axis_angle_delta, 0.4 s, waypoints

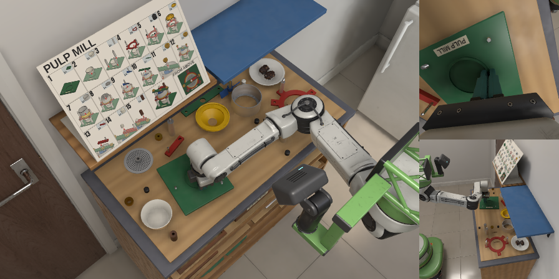R 825 188 37, 1 0 -100, -93 36 -1, 7. Base. Camera 340 601 1359, 39 -36 -85, -68 -74 0

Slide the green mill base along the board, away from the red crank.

position: -1.2 0.2 -0.1; rotation: 0.13 0.99 -0.02 0.7; gripper: 0.0
base: 0.0 0.0 0.0
